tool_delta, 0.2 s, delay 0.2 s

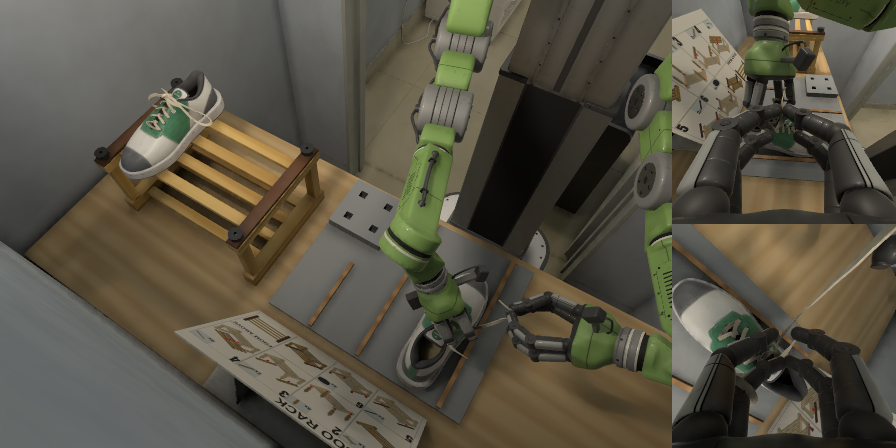R 188 878 269, 41 87 -28, 11 -35 -93, 12, tips 18 -13 147, 18 16 146, -18 6 145, -18 -5 142. L 266 782 257, -77 44 45, 50 0 86, 0, tips 18 5 144, 18 -9 144, -18 -19 146, -18 19 147. Base. Camera 1024, -4 87 49, 100 4 0

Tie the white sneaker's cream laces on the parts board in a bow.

R501501507500500500501t500499501i500500500m500491495r500506498 L500500500t500491495i500514493m500500500r500500500 B500500500
